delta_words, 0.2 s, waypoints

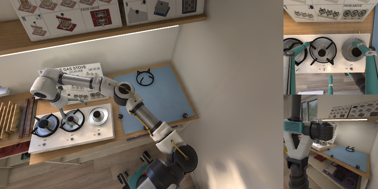R -439 789 316, -1 100 1, 94 1 -35, 168, tips 0 -90 199, 79 45 199, -78 45 199. Base. Head -39 60. Camera 1765, 0 87 49, 100 0 0

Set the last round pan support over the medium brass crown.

R right 64 down 7 away 25 ccw 1 tipright 1 close 1t500500500i500500500m500500500 B500500500
